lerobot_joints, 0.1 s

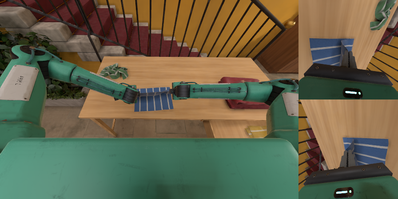R joints 72 46 -103 118 26 -68 -4, 575 -172 943, 62 4 -79, -78 -7 -62, 3. L joints 89 28 -123 119 31 -73 26, 548 106 945, 62 3 -79, 78 5 62, 2. Torso joints 753. Base. Head 0 57. Camera 126 -1 1529, 54 0 -84, 0 -100 0
{"right_j1.pos": 71.7, "right_j2.pos": 45.6, "right_j3.pos": -102.6, "right_j4.pos": 118.3, "right_j5.pos": 25.8, "right_j6.pos": -67.6, "right_j7.pos": -3.7, "right_grip.pos": 2, "left_j1.pos": 88.5, "left_j2.pos": 27.9, "left_j3.pos": -123.1, "left_j4.pos": 118.8, "left_j5.pos": 31.1, "left_j6.pos": -73.3, "left_j7.pos": 25.8, "left_grip.pos": 2, "t1.pos": 752.6, "forward.pos": 0.0, "left.pos": 0.0, "turn_left.pos": 0.0, "pan.pos": 0.1, "tilt.pos": 57.4}

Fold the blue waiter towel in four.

{"right_j1.pos": 67.6, "right_j2.pos": 46.2, "right_j3.pos": -103.9, "right_j4.pos": 120.2, "right_j5.pos": 17.4, "right_j6.pos": -69.4, "right_j7.pos": 0.4, "right_grip.pos": 2, "left_j1.pos": 84.7, "left_j2.pos": 26.8, "left_j3.pos": -124.8, "left_j4.pos": 120.4, "left_j5.pos": 24.6, "left_j6.pos": -78.0, "left_j7.pos": 30.2, "left_grip.pos": 2, "t1.pos": 752.7, "forward.pos": 0.0, "left.pos": 0.2, "turn_left.pos": 0.0, "pan.pos": 0.1, "tilt.pos": 57.3}
